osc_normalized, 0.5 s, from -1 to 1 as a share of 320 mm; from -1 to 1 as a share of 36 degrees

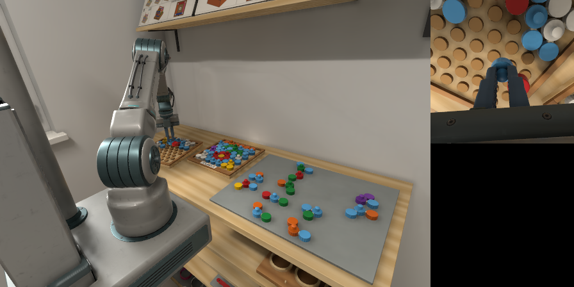R 468 460 89, -1 -1 -100, 78 -63 0, 12. Base. Camera -123 -471 524, 63 66 -41, 69 -72 -9

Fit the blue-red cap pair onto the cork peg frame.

[0.060, 0.299, -0.031, 0.002, 0.001, 0.298, 1.00, 0.000, 0.000, 0.000]
